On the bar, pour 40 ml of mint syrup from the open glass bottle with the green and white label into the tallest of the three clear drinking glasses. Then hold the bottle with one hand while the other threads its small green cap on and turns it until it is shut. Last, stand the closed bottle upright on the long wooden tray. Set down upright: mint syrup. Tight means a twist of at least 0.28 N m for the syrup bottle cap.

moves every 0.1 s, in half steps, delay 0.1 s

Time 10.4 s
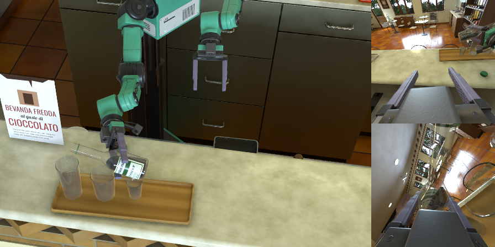C546 R462787486521508403470595501064e462807614 L528779563496545411400500504080e551755687

R484494499503506488500
R488494503501504493500
R496494506500502496500
R499492507
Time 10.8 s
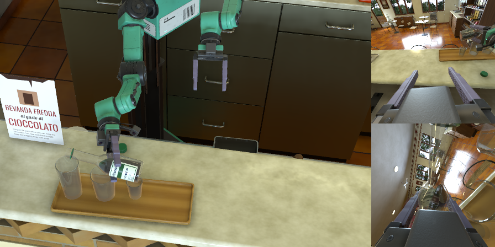C546 R459788484518508402478597503064e463804613 L528779563496545411400500504080e551755687

hold
hold
hold
hold
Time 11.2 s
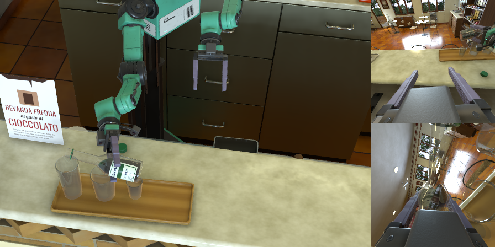C546 R459788484518508402479598504064e463804613 L528779563496545411400500504080e551755687

L501496511
L501496513
hold
hold
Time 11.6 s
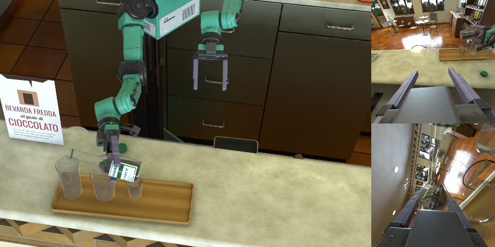C546 R459788484518508402478598504064e463804613 L528779563496545411400500504080e551754687

hold
R502492508498500496500
R502492508498500492500
R502490508498500490500
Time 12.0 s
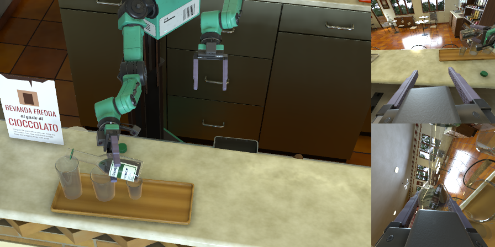C546 R459787484518507402480598503064e463804613 L528779563496545411400500504080e551754687

R503488507498500486500
R503486507497500479500
R503484507496500478500
R502482508496500482500
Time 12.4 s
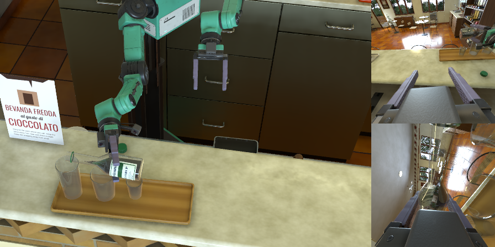C546 R459786484519503402493600502064e465804613 L528779563496545411400500504080e551754687

R502482508497500484500
R500484509497500488500
R500488509497500493500
R502490508498500496500
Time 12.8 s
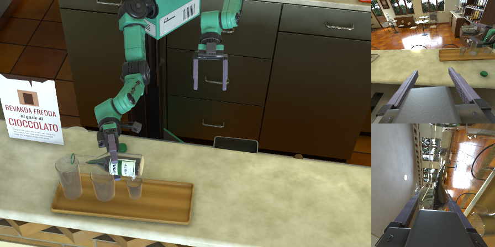C546 R460784484519499402504600499064e466804613 L528779563496545411400500504080e551754687

hold
hold
hold
hold
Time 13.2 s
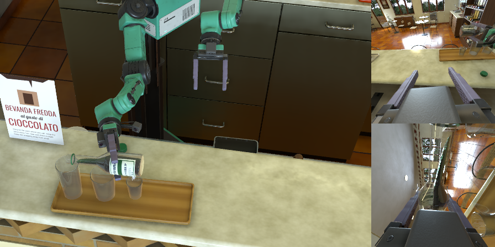C546 R460784484519498402505600499064e466804613 L528779563496545411400500504080e551754687

hold
hold
hold
hold
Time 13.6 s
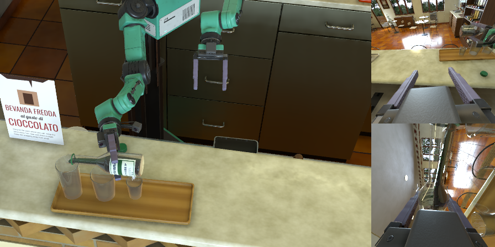C546 R460784484519498402505600499064e466804613 L528779563496545411400500504080e551754687

hold
hold
hold
hold
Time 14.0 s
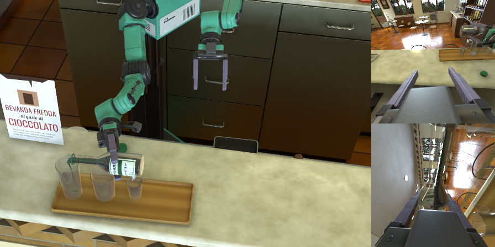C546 R460784484519498402505600499064e466804613 L528779563496545411400500504080e551754687

hold
hold
hold
hold
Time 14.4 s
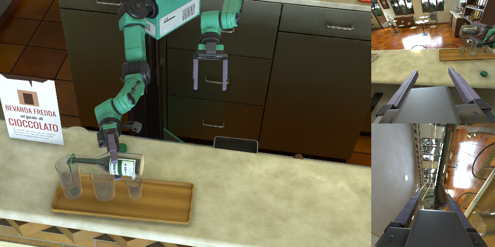C546 R460784484519498402505600499064e466804613 L528779563496545411400500504080e551754687

hold
hold
hold
hold
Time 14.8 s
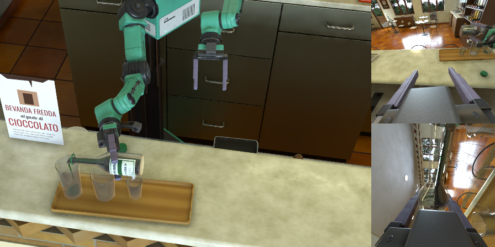C546 R460784484519498402505600499064e466804613 L528779563496545411400500504080e551754687

hold
hold
hold
hold
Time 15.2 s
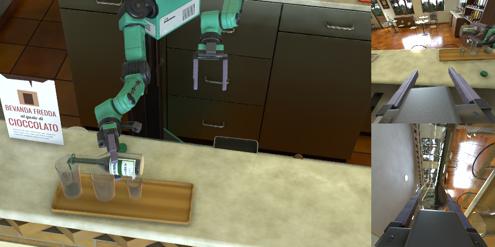C546 R460784484519498402505600499064e466804613 L528779563496545411400500504080e551754687

hold
R502490508499500498500
hold
hold
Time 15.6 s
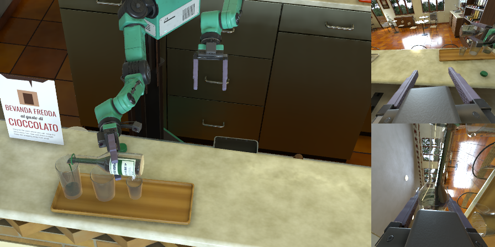C546 R460784484519498402506600499064e466803613 L528779563496545411400500504080e551754687

hold
R500492509
R500492509499500498500
hold
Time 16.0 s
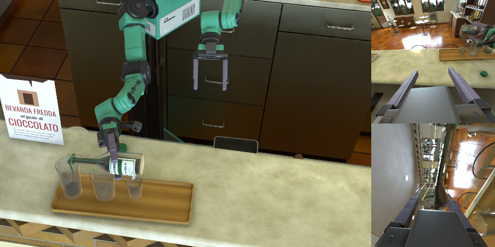C546 R460784484519498402506600499064e466803613 L528779563496545411400500504080e551754687

hold
hold
hold
R500490509
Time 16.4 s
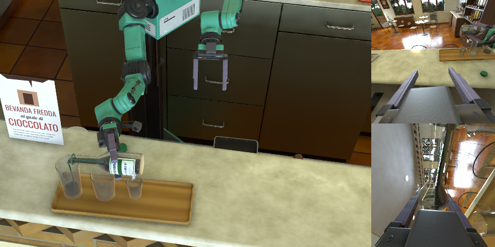C546 R460784484519498402507600499064e466804613 L528779563496545411400500504080e551754687

hold
hold
hold
R501492506499500498500
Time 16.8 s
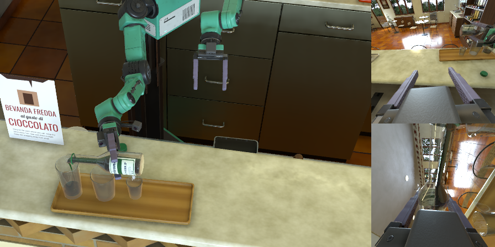C546 R460783484519498402507600499064e466804613 L528779563496545411400500504080e551754687

hold
hold
hold
R500492509
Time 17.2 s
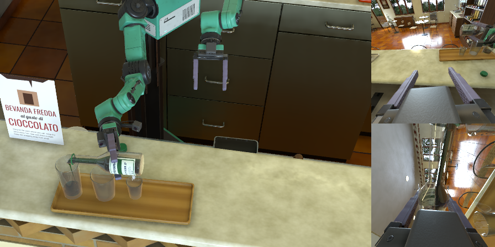C546 R460783484519498402507600499064e466803613 L528779563496545411400500504080e551754687

R500492509499500498500
hold
hold
hold
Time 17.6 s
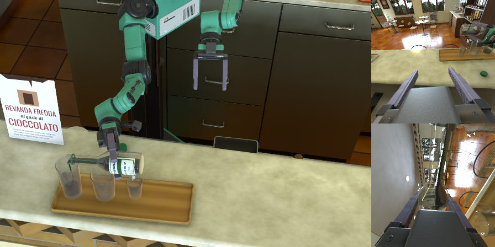C546 R460783484519497402508600499064e466803613 L528779563496545411400500504080e551754687

R502492508
hold
hold
hold
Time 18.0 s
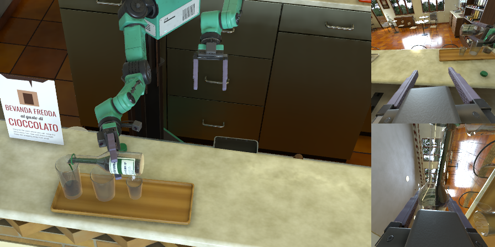C546 R460783484519497402508600499064e467803613 L528779563496545411400500504080e551754687

hold
hold
hold
hold
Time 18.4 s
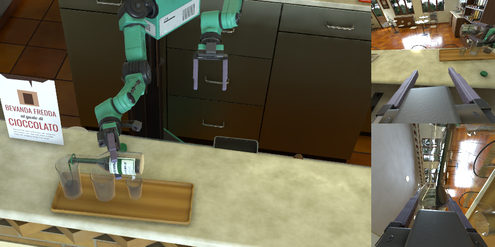C546 R460783484519497402508600499064e467803613 L528779563496545411400500504080e551754687

hold
R499496507500500504500
R499500507501500511500
R502506508502500519500
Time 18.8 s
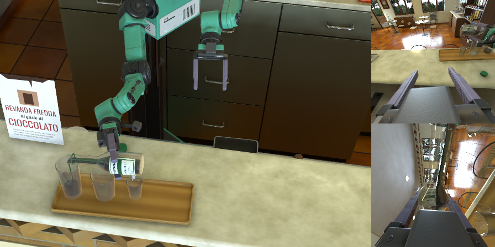C546 R460784484519498402506600499064e466803613 L528779563496545411400500504080e551754687

R500508509504500527500
R497506508505500529500
R497504508504500527500
R497500508503500521500
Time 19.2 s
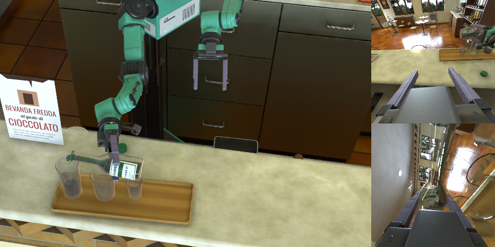C546 R459787484519505402486599502064e464804613 L528779563496545411400500504080e551754687

R498496510501500513500
L500496509
hold
hold
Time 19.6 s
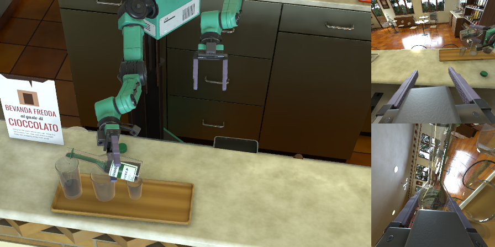C546 R459787484518508402478597504064e463804613 L528779563496545411400500504080e551754687

hold
hold
hold
hold
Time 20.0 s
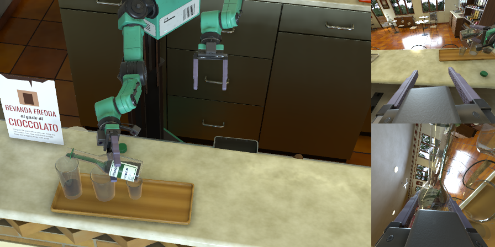C546 R459787484518508402478598504064e463804613 L528779563496545411400500504080e551754687

hold
hold
hold
hold
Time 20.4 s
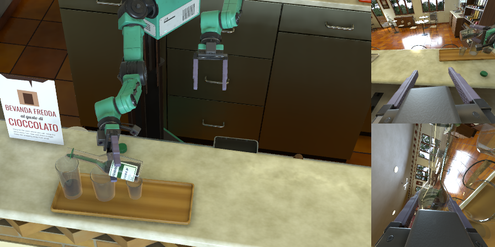C546 R459787484518508402478598504064e463804613 L528779563496545411400500504080e551754687

hold
hold
hold
hold
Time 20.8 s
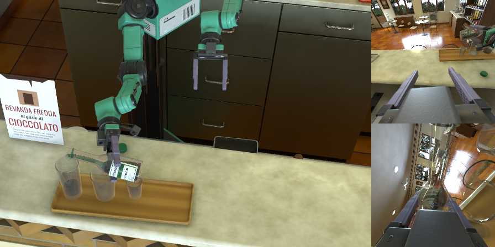C546 R459787484518508402478598504064e463804613 L528779563496545411400500504080e551754687

R499490507500500504500 L501500513
R500488509501500511500 L506506517497500499500
R503486512501500515500 L510510522496500500500
R510486517500498520500 L515514528494500501500
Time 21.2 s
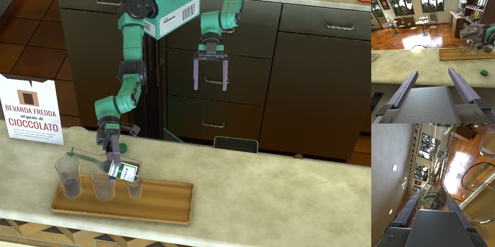C546 R459787484517509402473596504064e463803613 L529781564496544410400500504080e553753688

R520486528499494527500 L521522534494500501500
R534488539497490530500 L522526538491500500500
R549494552494486529500 L521528541491500500500
R561498564492482530500 L521530541492500502500
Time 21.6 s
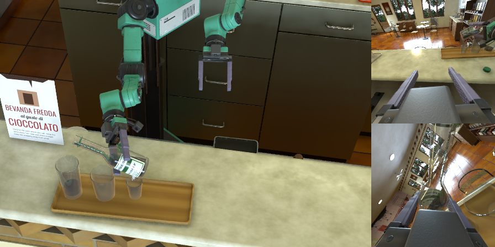C546 R465786489520512403453588501064e462807614 L533786570496539408400500504080e557748693

R573504576491478528500 L522532543494500501500e494474516
R582508585488476526500 L522534543494500501500e525502515
R588512589488474526500 L524532542492498502500e556530516
R593512589488472526500 L525532539492498502500
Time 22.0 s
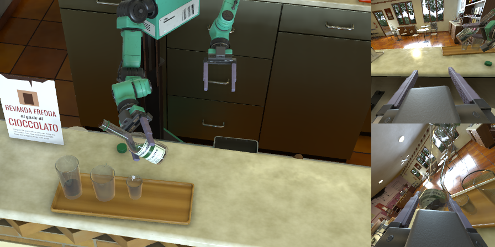C546 R481788506533511406436576486064e460820623 L538794578495534406400500505080e559743698

R593512589488472526500 L525528539491500500500
R588512589488474526500 L522528538490500498500
R586514590488474526500e473520532 L520528537491500500500
R586514590488472526500e473514528 L520530537491500500500
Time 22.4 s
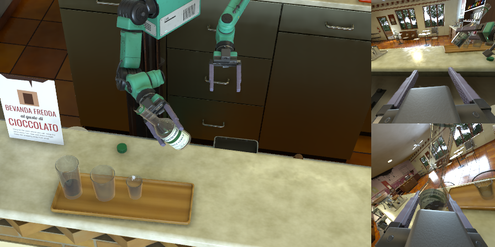C546 R501792524549512414427560467064e456829633 L543801586495528404400500505080e574753703

R586514590488472526500e480512523 L520530537491500500500e545568530
R586514590490472525500 L520530537490502502500e549602539
R589514591490472525500e489500505 L522530538490502502500e544632552
R589514591488474526500 L524530537491500500500e527640558
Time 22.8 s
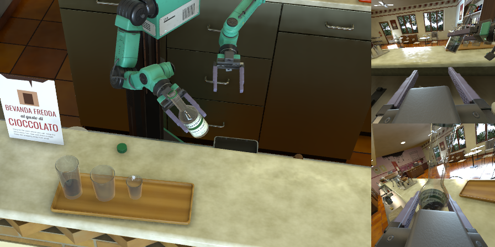C546 R519796543563516424426542447064e451832639 L547808593494521402400499506080e584769711

R585514592487474524500 L524528537491500500500e509622557
R583516591487472524500 L520524533491500500500e496600553
R580516591488472526500 L513520527493500499500e490572540
R579514589488474526500 L508516521496500500500e491546528
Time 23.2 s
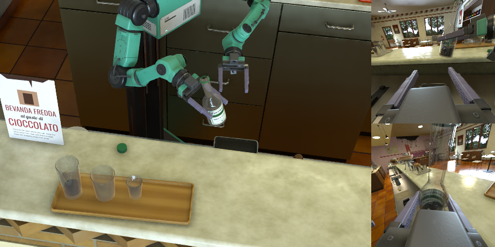C546 R539801563573523436432521430064e450832640 L553814600495516401400500505080e587796723

R575514589489474523500 L503508512e494526516
R569512585490472520500 L503502507498500501500e496514506
R556510582492470515500
R542506580494470510500
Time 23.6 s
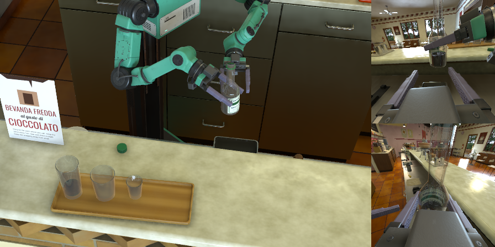C546 R555805581580531449445504416064e453830636 L554816601495514401400500505080e586803728

R525500577496470506500
R513498571498470505500
R506496565499472503500
R504494560500474500500
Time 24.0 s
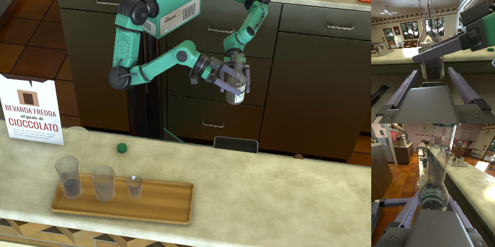C546 R561806597588534467465500406064e451829634 L554816601495514401400500505080e586803728

R503494549501476497500
R503496539499482498500
R500496529500488500500
R499494521500492500500
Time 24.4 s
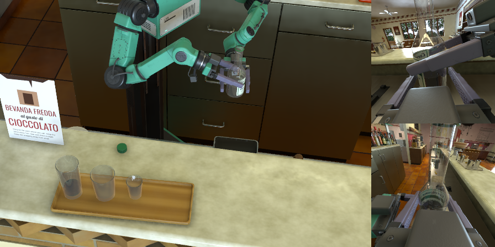C546 R562806606592534482480500402064e447827633 L554816601495514401400500505080e586803728

hold
R498496505
R497496504500500500500
hold
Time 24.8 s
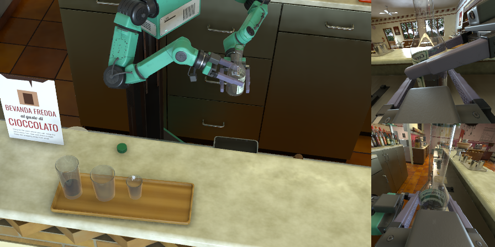C546 R562806608593534484483500401064e446826633 L554816601495514401400500505080e586803728

hold
hold
R496496502 L496498502
R496498500 L497498499
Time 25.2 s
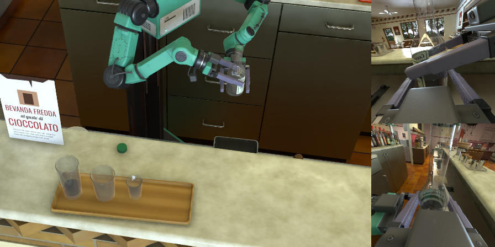C546 R562806608593534484483500401064e446826633 L554816601495514401400500505080e586803728

hold
hold
hold
hold
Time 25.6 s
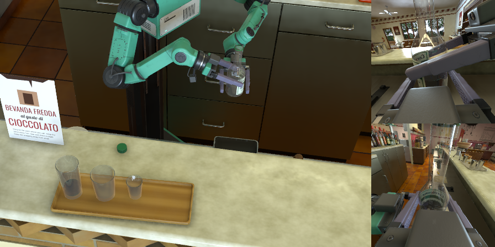C546 R561806607593534484483500401064e446826633 L554816601495514401400500505080e586803727

hold
L497498504498500501460
L497498504498500501460
L497498504500500500460
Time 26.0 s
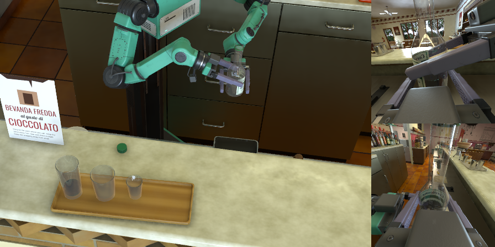C546 R561806607593534484483500401064e446826633 L554816601495514401400499505080e586803727

L500498504499500498460
L497496504499502498490
R499496503 L497498504500502500490
L498498505500500500490
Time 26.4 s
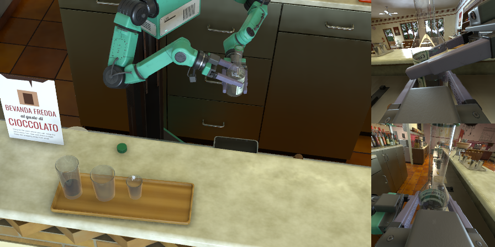C546 R561806607593534483482500402064e446826633 L554816601494514401400500506063e586803727

hold
hold
hold
hold
